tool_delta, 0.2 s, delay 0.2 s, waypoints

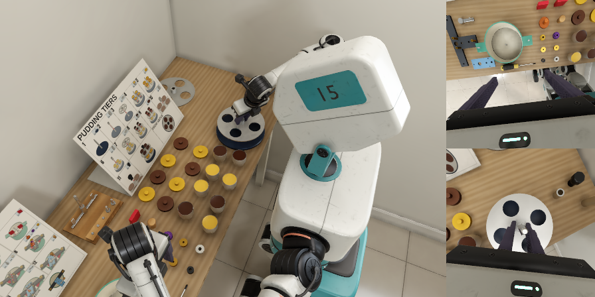R 78 1048 925, -18 94 29, 85 0 52, 26. L -157 862 240, 0 100 0, 38 0 92, 128. Base. Camera 1123, 0 80 60, 100 -1 0

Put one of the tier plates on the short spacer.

R497500508500500500475 L500500500 B500500500
